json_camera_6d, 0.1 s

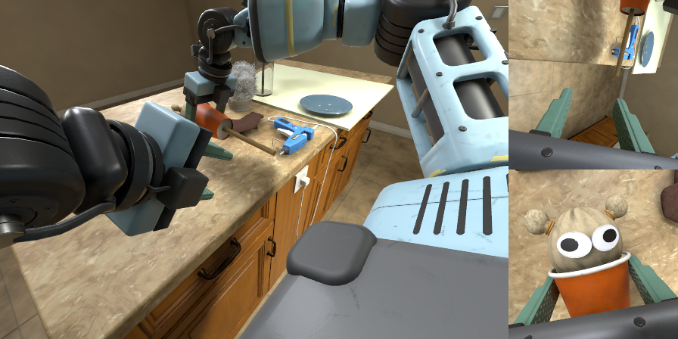R -125 -121 553, -31 67 68, 63 -39 67, 79. L -56 6 300, 37 6 93, 46 -88 -13, 50. Camera 364, 0 -79 -61
{"right": {"position": [-0.125, -0.121, 0.553], "rotation": [-0.712, -0.635, 0.299, 0.629, -0.387, 0.674], "gripper": 0.079}, "left": {"position": [-0.056, 0.006, 0.300], "rotation": [-0.809, -0.471, 0.350, 0.457, -0.880, -0.129], "gripper": 0.050}}

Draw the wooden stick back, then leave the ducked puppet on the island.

{"right": {"position": [-0.111, -0.138, 0.595], "rotation": [-0.774, -0.609, 0.174, 0.536, -0.484, 0.692], "gripper": 0.076}, "left": {"position": [-0.056, 0.006, 0.300], "rotation": [-0.808, -0.472, 0.352, 0.458, -0.880, -0.128], "gripper": 0.050}}
